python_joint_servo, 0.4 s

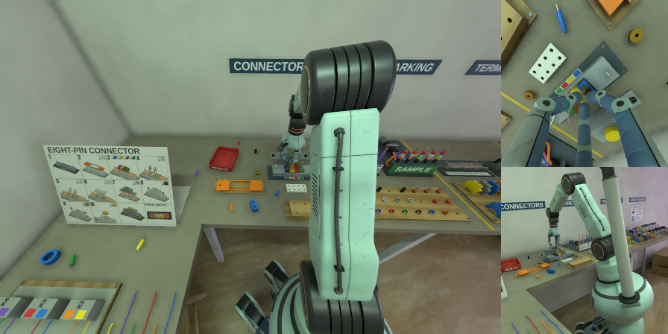R joints 49 19 99 10 55 -23, 311 -361 97, -1 0 -100, 86 -51 -1, 8, tips 0 -12 147, 11 6 147, -11 6 146. Torso joints 157. Base. Head -45 45. Camera 39 153 609, 50 -50 -71, -70 -71 0
arm.servo_j([0.854, 0.329, 1.736, 0.176, 0.959, -0.409])
arm.gripper.move(0.008)
arm.move_thumb(0.000, -0.012, 0.147)
arm.move_index(0.011, 0.006, 0.147)
arm.move_middle(-0.011, 0.006, 0.146)
torso.move(0.157)
base.move(0.000, 0.000, 0.000)
head.move(-0.779, 0.788)

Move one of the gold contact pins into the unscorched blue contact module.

arm.servo_j([0.848, 0.347, 1.755, 0.180, 0.923, -0.411])
arm.gripper.move(0.009)
arm.move_thumb(0.000, -0.013, 0.147)
arm.move_middle(-0.011, 0.006, 0.147)
